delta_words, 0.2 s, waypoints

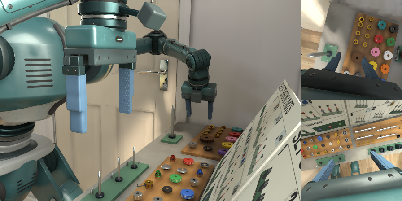R -65 91 370, 0 100 0, -41 0 -91, 110. L 178 215 890, 14 92 36, 92 2 -40, 63. Base. Camera 326, 0 19 98, 100 -2 0

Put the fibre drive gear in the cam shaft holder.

R right 0 tipaway 0 L right 25 down 42 near 10 tipaway 0 B500500500
